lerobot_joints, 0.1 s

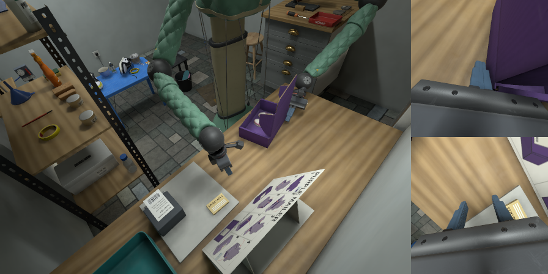R joints 28 43 -24 76 59 -88 -75, 805 -519 111, 3 21 -98, 99 -13 0, 52. L joints 59 30 -109 98 4 -22 63, 659 -79 30, 39 -66 -64, -86 -51 0, 0. Torso joints 930. Base. Camera 1234 -705 860, -63 18 -76, 41 90 -13
{"right_j1.pos": 27.9, "right_j2.pos": 42.7, "right_j3.pos": -23.9, "right_j4.pos": 76.3, "right_j5.pos": 59.3, "right_j6.pos": -87.9, "right_j7.pos": -75.0, "right_grip.pos": 47, "left_j1.pos": 58.6, "left_j2.pos": 30.4, "left_j3.pos": -109.1, "left_j4.pos": 98.2, "left_j5.pos": 3.7, "left_j6.pos": -22.1, "left_j7.pos": 62.6, "left_grip.pos": 0, "t1.pos": 930.0, "forward.pos": 0.0, "left.pos": 0.0, "turn_left.pos": 0.0}

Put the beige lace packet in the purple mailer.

{"right_j1.pos": 34.2, "right_j2.pos": 41.7, "right_j3.pos": -26.8, "right_j4.pos": 66.5, "right_j5.pos": 59.8, "right_j6.pos": -88.5, "right_j7.pos": -88.7, "right_grip.pos": 47, "left_j1.pos": 58.6, "left_j2.pos": 30.4, "left_j3.pos": -109.1, "left_j4.pos": 98.2, "left_j5.pos": 3.7, "left_j6.pos": -22.1, "left_j7.pos": 62.6, "left_grip.pos": 0, "t1.pos": 930.0, "forward.pos": 0.0, "left.pos": 0.0, "turn_left.pos": 0.0}
